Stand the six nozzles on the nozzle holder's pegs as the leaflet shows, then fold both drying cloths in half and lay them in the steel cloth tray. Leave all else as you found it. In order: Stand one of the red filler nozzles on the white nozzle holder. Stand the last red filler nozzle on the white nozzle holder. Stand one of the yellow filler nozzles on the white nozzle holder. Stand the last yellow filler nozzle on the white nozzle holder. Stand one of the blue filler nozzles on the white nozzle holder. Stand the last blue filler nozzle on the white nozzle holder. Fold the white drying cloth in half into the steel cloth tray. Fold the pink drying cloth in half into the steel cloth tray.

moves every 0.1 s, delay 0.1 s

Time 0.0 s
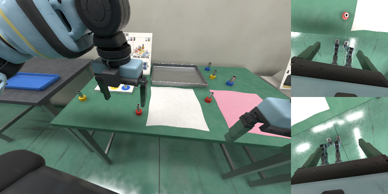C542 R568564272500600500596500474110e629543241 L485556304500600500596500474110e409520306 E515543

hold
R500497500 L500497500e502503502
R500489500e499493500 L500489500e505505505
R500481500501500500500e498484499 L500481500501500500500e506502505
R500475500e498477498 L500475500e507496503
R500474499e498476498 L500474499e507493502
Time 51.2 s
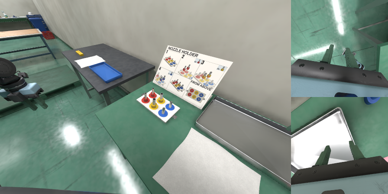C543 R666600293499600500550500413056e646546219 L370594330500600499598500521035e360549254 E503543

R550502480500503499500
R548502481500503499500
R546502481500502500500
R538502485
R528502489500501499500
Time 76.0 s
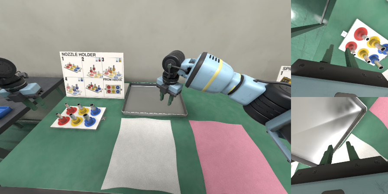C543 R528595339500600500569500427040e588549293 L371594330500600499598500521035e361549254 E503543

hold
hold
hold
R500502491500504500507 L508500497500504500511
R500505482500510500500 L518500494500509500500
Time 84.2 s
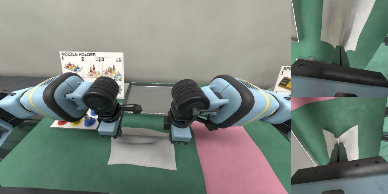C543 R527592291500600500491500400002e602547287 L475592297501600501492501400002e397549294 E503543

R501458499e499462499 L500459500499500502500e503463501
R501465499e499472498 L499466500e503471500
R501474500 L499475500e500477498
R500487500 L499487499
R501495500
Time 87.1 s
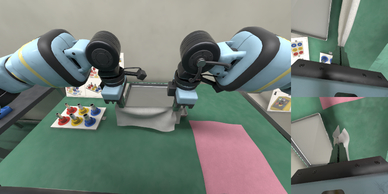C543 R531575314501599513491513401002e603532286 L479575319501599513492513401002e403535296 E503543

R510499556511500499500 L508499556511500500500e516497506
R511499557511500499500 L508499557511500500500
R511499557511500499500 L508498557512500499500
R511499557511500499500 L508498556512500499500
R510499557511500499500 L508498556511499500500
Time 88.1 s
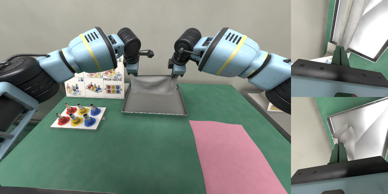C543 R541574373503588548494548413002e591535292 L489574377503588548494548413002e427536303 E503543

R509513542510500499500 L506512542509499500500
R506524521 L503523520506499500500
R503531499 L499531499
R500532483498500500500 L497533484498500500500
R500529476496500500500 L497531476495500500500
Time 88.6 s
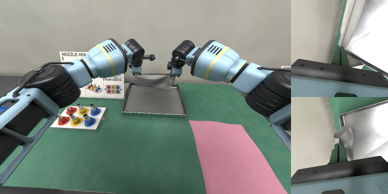C543 R544585388504581558495558419002e587543294 L492584392504581558495558419002e434544304 E503543

R501528473494501500500 L497529472494500501500
R500529472494501500500 L497529471494499501500e483509499
R500529472494500500500 L496529471494499501500e485508499
R500528472494500500500 L496529471493500501500
R500526472493501500500 L497527472493500501500
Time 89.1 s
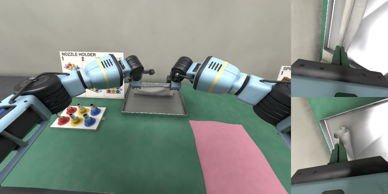C543 R543598375503586551495551414002e594548291 L491598378503586551494551414002e427548303 E503543

R500526473493501500500 L497527473493499501500
R500525474493500500500 L497525474493499501500
R500522475493500501500 L497522475493500501500
R500518477493500500500 L497518477493500501500
R500514481494501500500 L497515481493500501500
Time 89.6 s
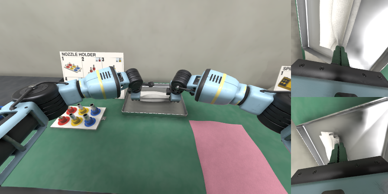C543 R542613359502592539494539408002e599554289 L490612363503592539494539408002e421555302 E503543

R501508489496501500500 L498509489
hold
hold
hold
R501500500500500500522 L498500500500499500522
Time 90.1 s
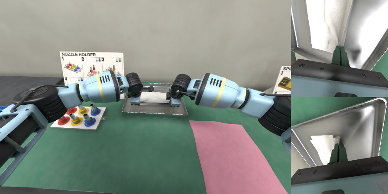C543 R542616356502594535494535407002e599555288 L490615359502594535493535406002e421557302 E503543

hold
hold
R500500500
hold
R500498493 L500497493
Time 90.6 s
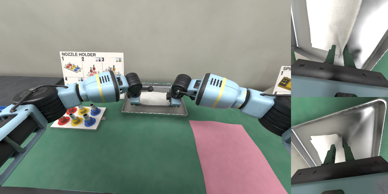C543 R542616356502594535494535407024e600555288 L489615359502594535494535406024e421557302 E503543

R499495484 L499494483e491494499
R498486479 L499486478
R499476479500500499522 L499477479499500500522
R499468480497500500500 L499470481497500500500
R499465481493500500500 L500465482494500500500
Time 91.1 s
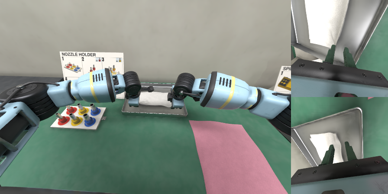C543 R542606346502594534494534406046e605550286 L489606349502594533494533406040e415551301 E503543

R498471480489500501500 L500471480490500501500
R497482477486500501500 L499482478486500501500
R498490476484500501500 L499490476484500501500
R498491477484500501500 L499491477484500501500e504494501
R499492481486500501500 L499492480486500501500
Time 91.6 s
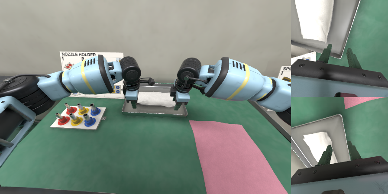C543 R541597335501599513493513401046e604546286 L488596339501599513494513401046e416547301 E503543

R499493485489500500500 L499494485489500501500
R499497491494500500500 L500497491
L500499497498500500500
R500500499
hold
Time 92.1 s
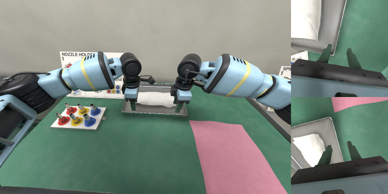C543 R540595330500600500493500400046e603545287 L488594333500600500494500400046e417546302 E503543

hold
B502497496
B505490487
B509482475
B513475466
B515470461
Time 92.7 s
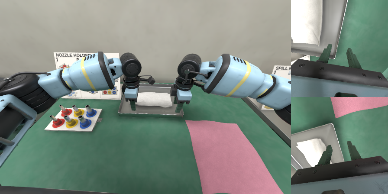C543 R541594330501600500493500400046e607545286 L488594334500600500494500400046e421546304 E503543

B515470460
B514473463
B511479471
B507487482
hold
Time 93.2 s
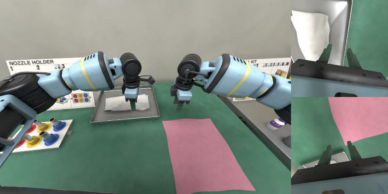C543 R540595330500600500493500400046e603545287 L487594333500600500494500400046e417546302 E503543

hold
hold
hold
hold
hold
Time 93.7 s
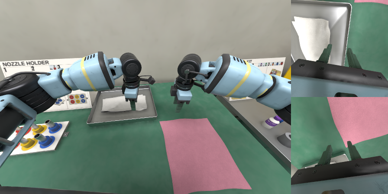C543 R540595330500600500493500400046e603545287 L488594333500600500494500400046e417546302 E503543

hold
hold
hold
R511503492500499500500 L508502493
R523506483500498500500 L517505484500499500500
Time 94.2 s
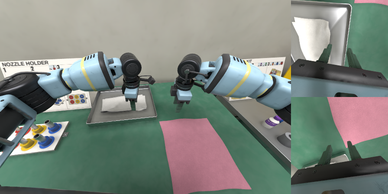C543 R540595330500600500493500400046e603545287 L488594333500600500494500400046e417546302 E503543

R534508475500498500500 L527507475500498500500
R540510471500497500500 L533508470500497500500
R543511468500497500500 L535509467500497500500
R544511468500497500500 L535510466500497500500
R544511467499497500500 L535510467500498500500e530503503
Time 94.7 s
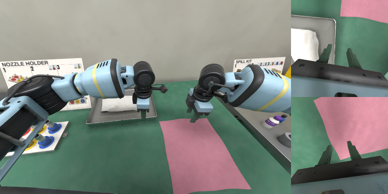C543 R558599316500600501498501400046e621548274 L502598320500600500498500400046e426549303 E503543

R544512467499497500500 L535509467500498500500
R544511468500497500500e530499452 L535509467500497500500
R542510469500497500500e526497451 L535510466500497500500
R534508474499497500500 L535509467500498500500
R525507481 L533509469500498500500
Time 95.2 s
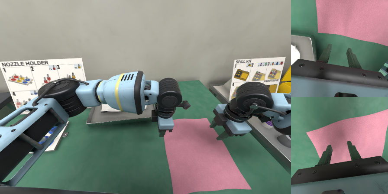C543 R582605297499600501504501400046e640549244 L522604300500600500503500400046e446552303 E503543

R513503491500499499500 L527507476500498500500
R504501497 L518505483
L509503492
hold
L500500500
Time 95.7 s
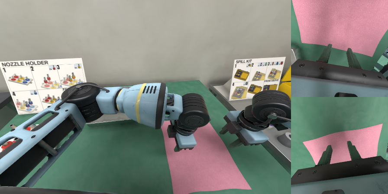C543 R587606293500600500506500400046e642549240 L533606290500600500505500400046e456554301 E503543

hold
R499502500 L500502500
R498512500 L500511501
R497523499 L501521502
R497528499499501500500 L501526502499500499500
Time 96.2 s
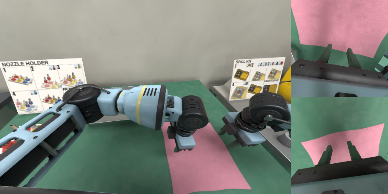C543 R587610293500600500505500400046e642549241 L533610291500600500505500400046e456555301 E503543

R497527500 L501525502
R498520500 L500520501
R499513500 L500513500
R500506500 L500506500
hold
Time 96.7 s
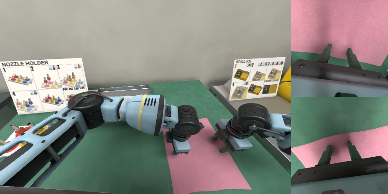C543 R586620293500600500505500400046e641553243 L533620291501600500505500400046e455562301 E503543

hold
R500503499 L500503500501500500500
R500503499499500501500 L500503501
L500503501501500500500e501497500
R500504499499500500500
R500504499499500500492 L500503501501500500492
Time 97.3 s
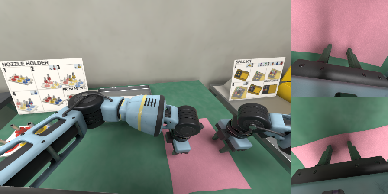C543 R586620293500600499505499400046e641553243 L533620291501600501505501400046e456561301 E503543

hold
L500503502501500500492
R500503499499500500492
L500503502501500500492
R500504500499500500492
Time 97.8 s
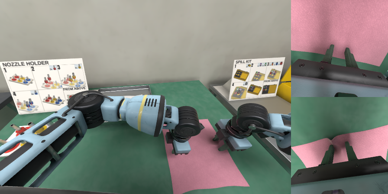C543 R586620293500600499504499400033e641553243 L533620291501600501504501400027e456561301 E503543

L499503503501499500492
R501503499499500500492
L500503503501500501492
R501504499499500500492
L500503502500500500495
